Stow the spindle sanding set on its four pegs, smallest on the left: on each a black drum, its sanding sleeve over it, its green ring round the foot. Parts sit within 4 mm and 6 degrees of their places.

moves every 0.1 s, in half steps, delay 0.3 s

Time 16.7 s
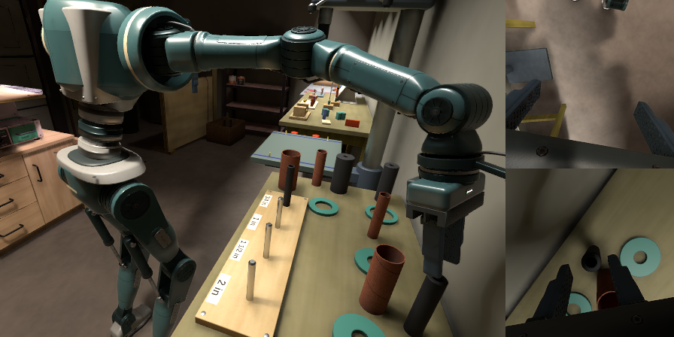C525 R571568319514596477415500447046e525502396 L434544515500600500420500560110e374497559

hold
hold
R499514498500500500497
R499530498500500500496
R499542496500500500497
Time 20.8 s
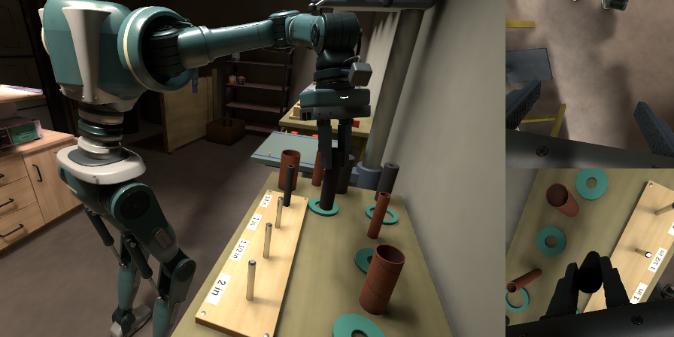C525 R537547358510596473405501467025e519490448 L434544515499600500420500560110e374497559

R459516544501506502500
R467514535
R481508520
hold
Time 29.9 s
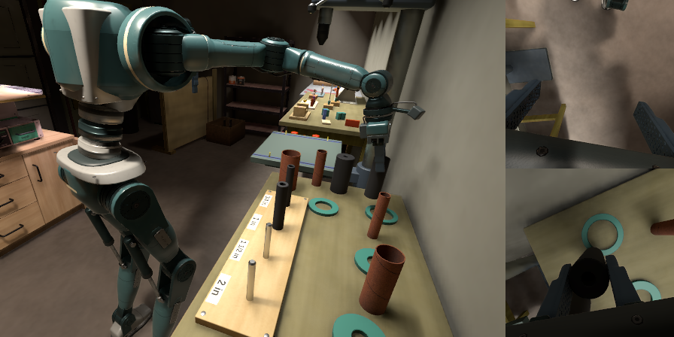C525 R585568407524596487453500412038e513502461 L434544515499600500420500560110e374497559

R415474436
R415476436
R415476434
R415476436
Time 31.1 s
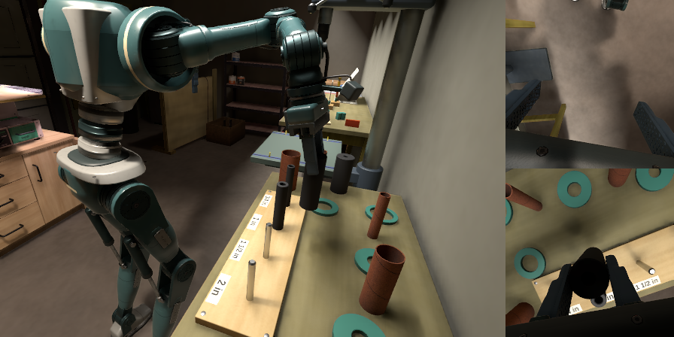C525 R530553366525596487453500412038e519486445 L434544515499600500420500560110e374497559

R456502467
R465512473
R481510485
hold
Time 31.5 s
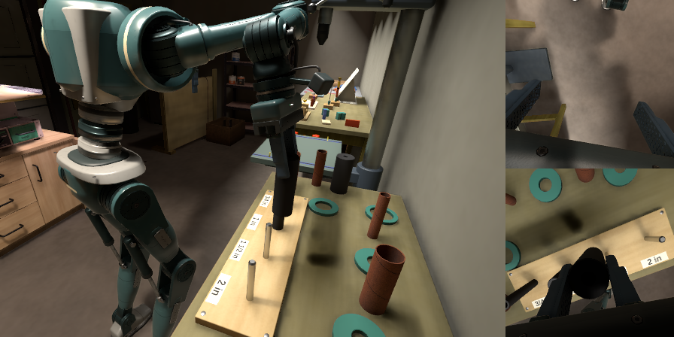C525 R516551356525596487453500412038e523485433 L434544515500600500420500560110e374497559

R500498500
hold
R500500500
R500506500
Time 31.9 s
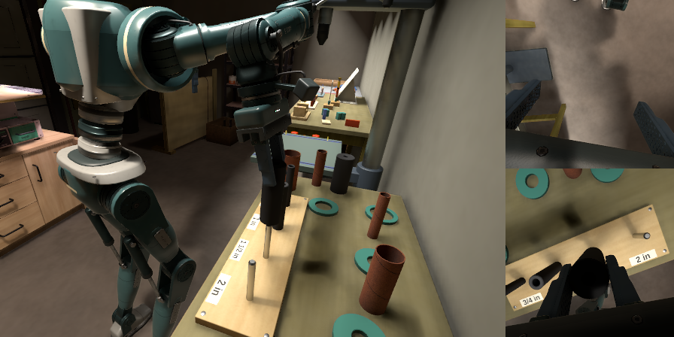C525 R512553353525596487453500412038e524485430 L434544515500600500420500559110e374497559

R500512500
R500512500
R500512500
R500516500
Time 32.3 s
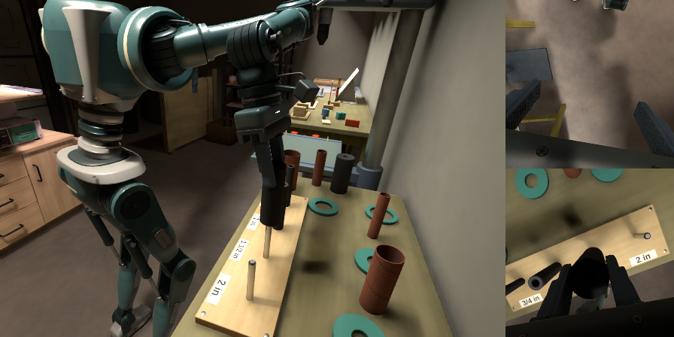C525 R512554353524596487453500412038e524486430 L434544515500600500420500560110e374497559

R500522500
R500538500
R500552500
R500560500
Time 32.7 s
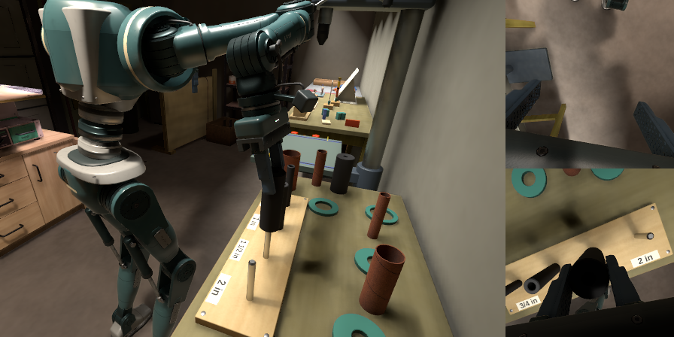C525 R512558353524596487453500412038e524486429 L434544515500600500420500560110e374497559

R500560500
R500548500
R500534500500500500507
R500522500
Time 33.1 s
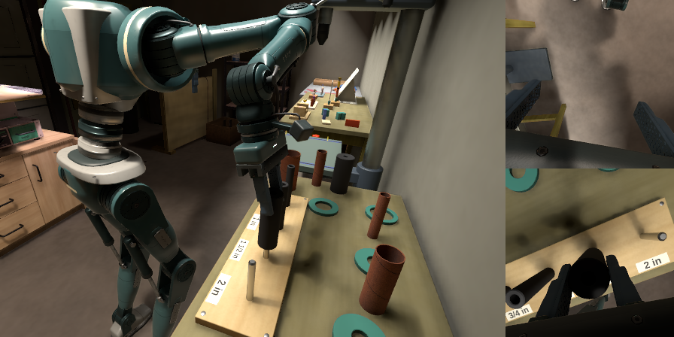C525 R512571353524596487453500412039e525489425 L434544515500600500420500560110e374497559

R500514500
hold
hold
hold
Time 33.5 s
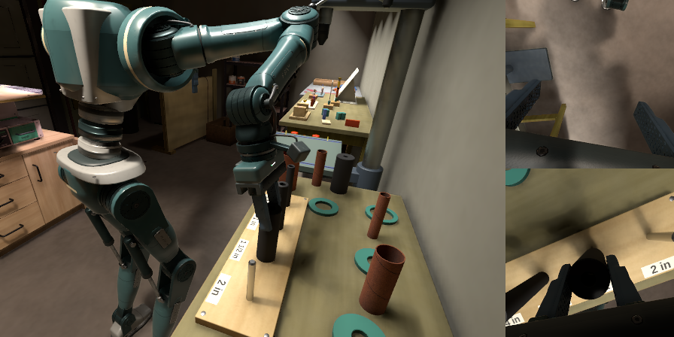C525 R512576353524596487453500412039e526490423 L434544515500600500420500560110e374497559

hold
hold
R500500500
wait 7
R500500500500500500510
R500500500500500500509
hold
hold
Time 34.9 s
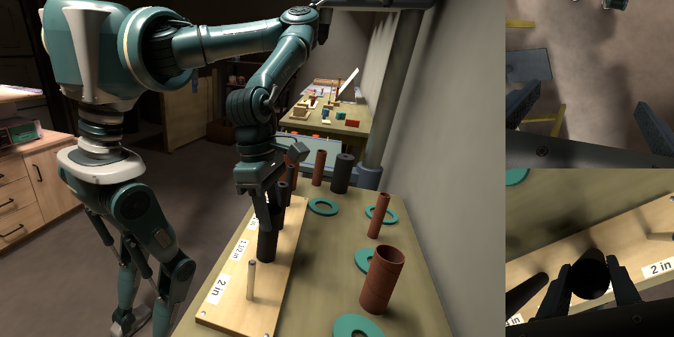C525 R512576353524596487453500412039e526490423 L434544515500600500420500560110e374497559

R500494500
R500474500
R501452504
R512436519
R529436539501500502504
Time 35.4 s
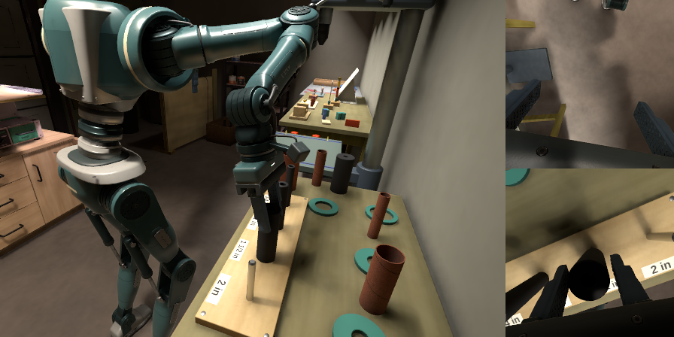C525 R512575353524596487453500412048e526490424 L434544515500600500420500560110e374497559

R549462564501500504500
R560492580501500504503
R566506586503500503500
R566506586504500505503
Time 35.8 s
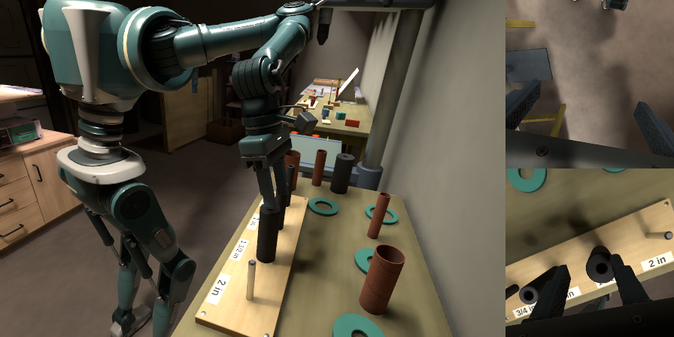C525 R517562359524596487453500412052e522486438 L434544515499600500420500560110e374497559

R567506588
R565506589501500504500
R565506587503500503500
R566504586503500503505
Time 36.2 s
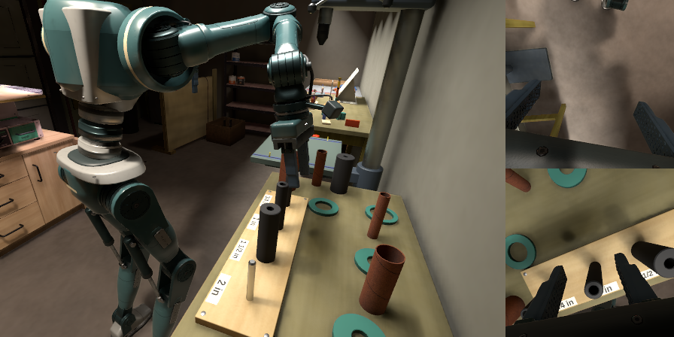C525 R531563377520597489453500412058e513486457 L434544515499600500420500560110e374497559

R566504586503500503500
R566506586503500503503
R567506588503500503500
R565506587501500504503
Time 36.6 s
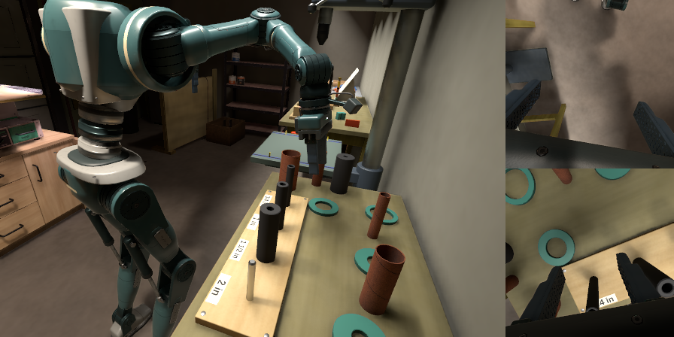C525 R544564394518598490453500411063e507488466 L434544515500600500420500560110e374497559

R564506585502500506500
R563504581504500505500
R554506571
R546506559503502501500
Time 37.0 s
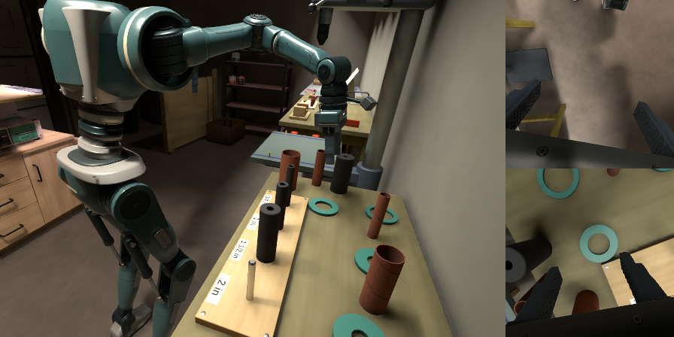C525 R560565415515599491454499411069e501493473 L434544515500600500420500560110e374497559

R538508549
R530510537500500500503
R515508521
R504502507
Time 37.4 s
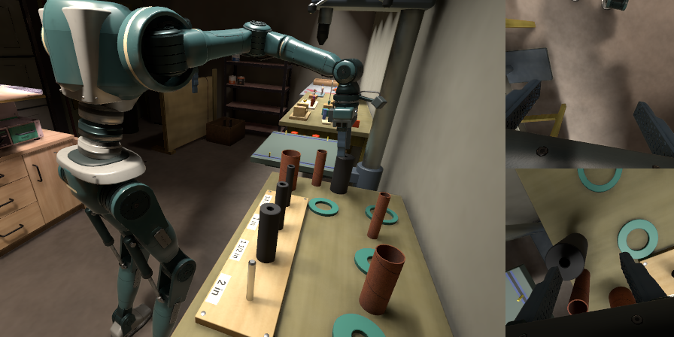C525 R570566429512599493453500412069e502496473 L434544515500600500420500560110e374497559

hold
hold
hold
hold
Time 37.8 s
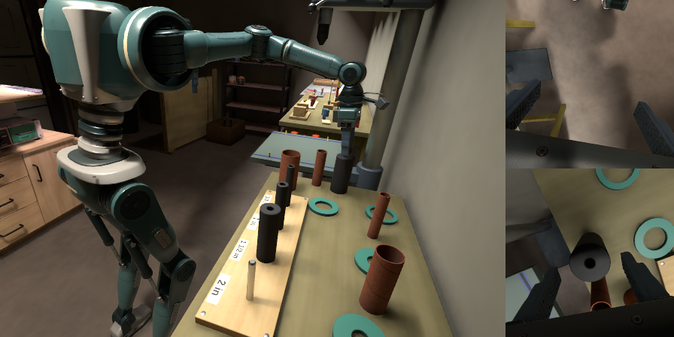C525 R574568434512599493453499412072e503498473 L434544515500600500420500560110e374497559

R500514500500500500497
R500530500500500500496
R502542499500500500496
R503546501
R500540500500500500497
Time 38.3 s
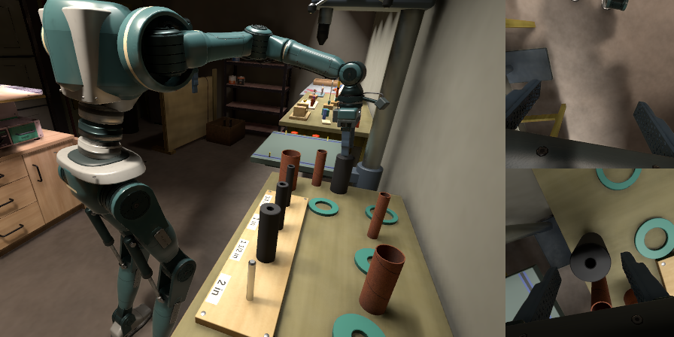C525 R574569434512599493453500412069e503498473 L434544515500600500420500559110e374497559

R500528500
R500514500e503500497
R500506500
R500502500
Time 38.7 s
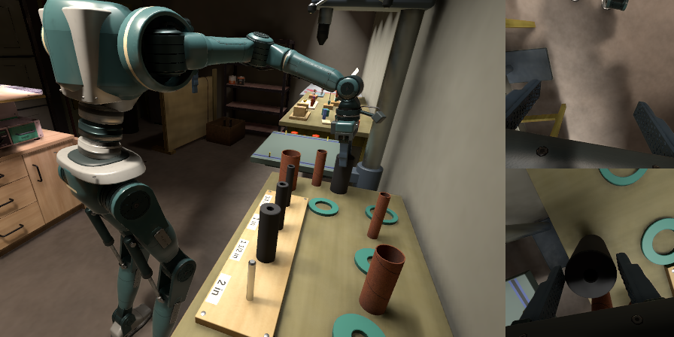C525 R574579434512599493453499412062e504504472 L434544515500600500420500560110e374497559

hold
R500500500500500500496
hold
hold
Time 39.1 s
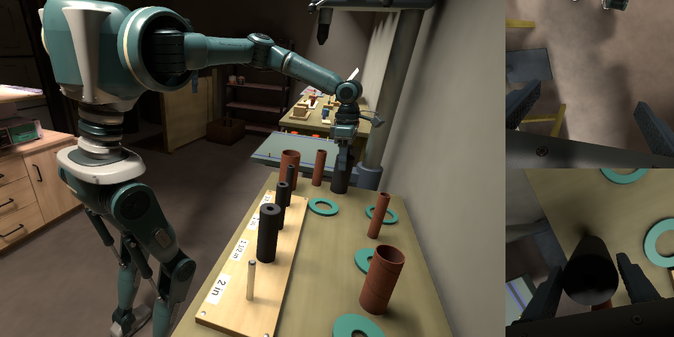C525 R574580434512599493453500412062e504503472 L434544515500600500420500560110e374497559

R500500500500500500496
hold
R500500500502500499496
hold
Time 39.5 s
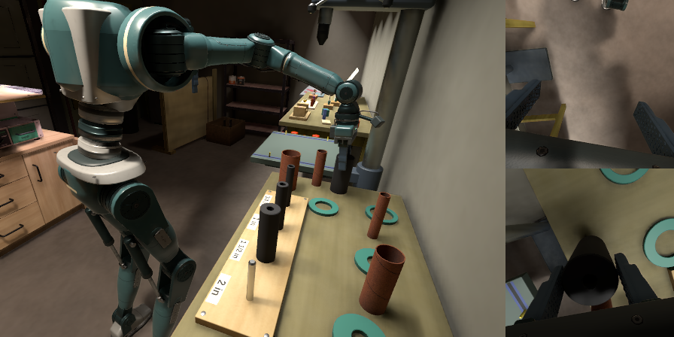C525 R574580434512599493453499412054e504503472 L434544515500600500420500560110e374497559

R501500502500500500496
R500486500
R500464500500500500496
R495436489
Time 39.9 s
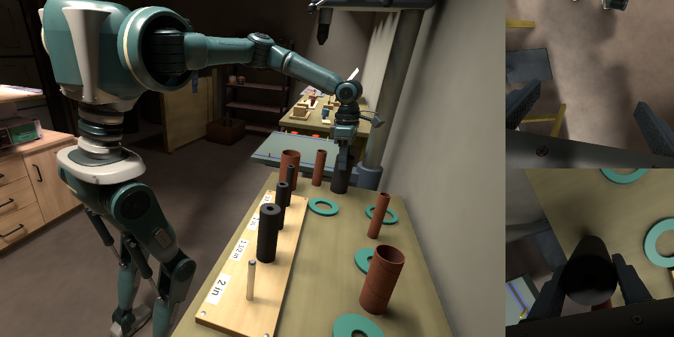C525 R574580434512599494453500412052e504503472 L434544515500600500420500560110e374497559

R482416474500500500505
R468418451
R453440431
R445462417
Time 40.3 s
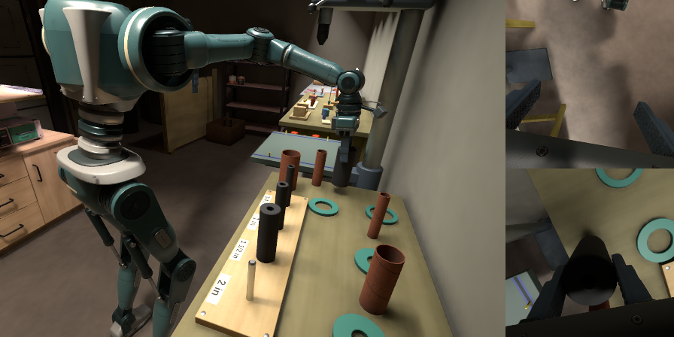C525 R573569431512599494453500412051e503496473 L435544515499600500420500560110e374497559

R442470413
R442472413
R441472411
R441472411
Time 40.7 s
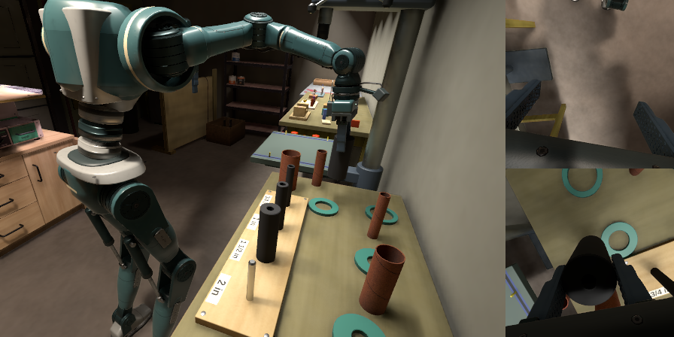C525 R562559415512599494453500412051e503488471 L435544515499600500420500560110e374497559

R442472413500500500500
R442472413
R441472411
R441472411
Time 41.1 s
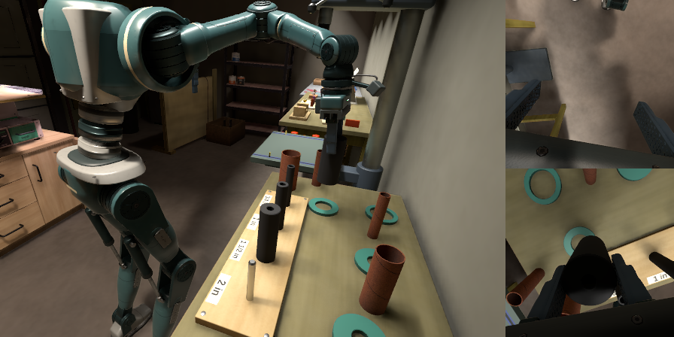C525 R549553396512599494453500412051e507482464 L435544515499600500420500560110e374497559

R441470411
R442472413
R442472413
R441472411
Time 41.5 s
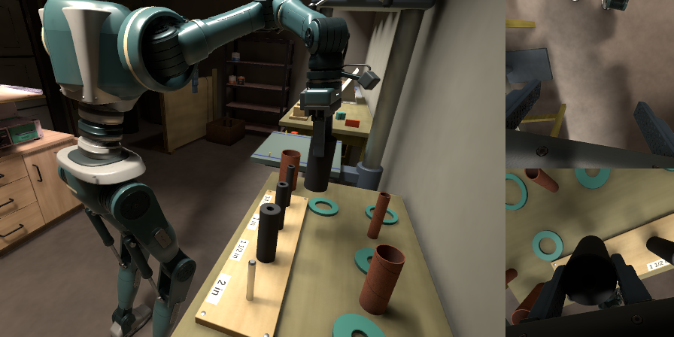C525 R536548377512599494453500411051e512476451 L435544515499600500420500560110e374497559

R441472411
R442472413
R442472413
R439480412
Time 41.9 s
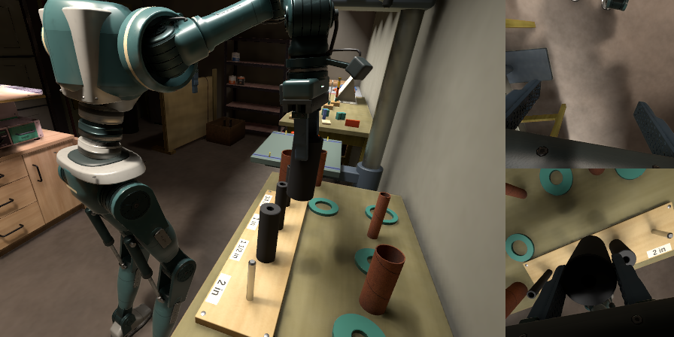C525 R525543360512599494454500411051e516472439 L435544515499600500420500560110e374497559

R441492411
R449518422
R457550436
R472564458
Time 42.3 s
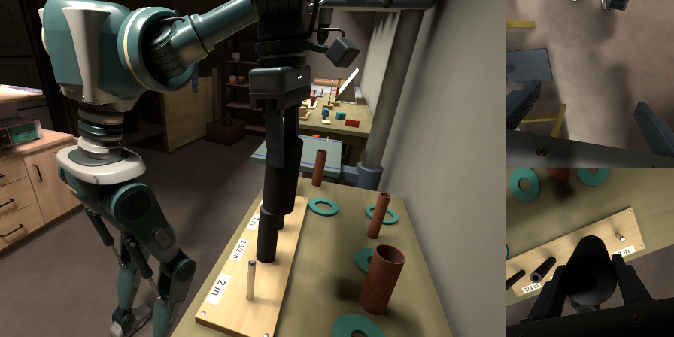C525 R511539338512599494454500411051e519470414 L434544515500600500420500560110e374497559

R488558481
R496538495499500498500
R499514503
R501500502
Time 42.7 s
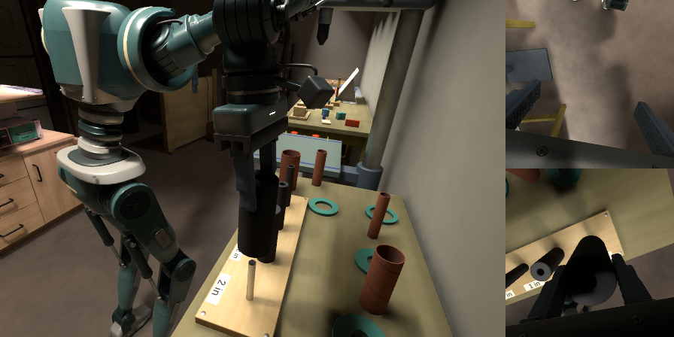C525 R504551328512599494454500411051e519474401 L435544515499600500420500560110e374497559

hold
hold
R501500502
R499508504
R499512504
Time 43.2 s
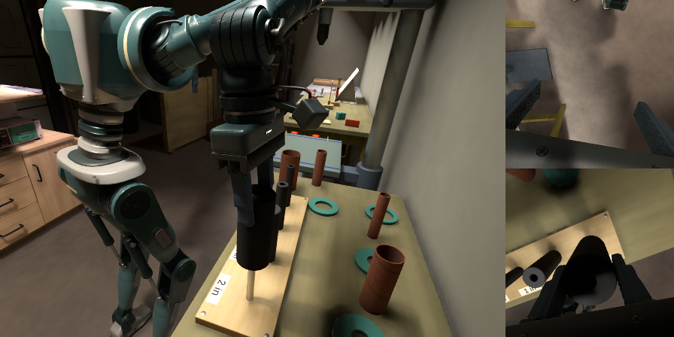C525 R504553328513599494454500411051e519474400 L435544515499600500420500560110e374497559

R499508503
R501510502
R501516502
R500530500
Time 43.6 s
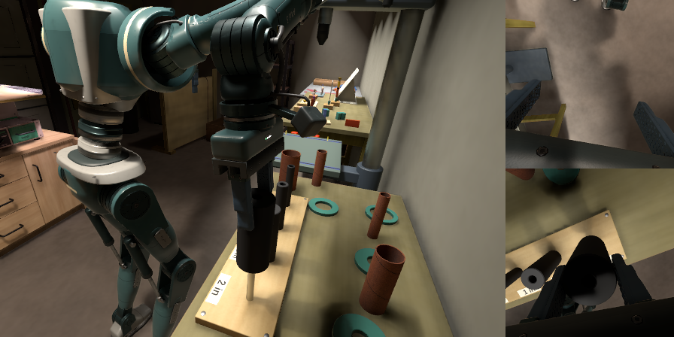C525 R504556329513599494454500411051e519475400 L435544515499600500420500560110e374497559

R500544500
R500556500
R500558500
R500552500
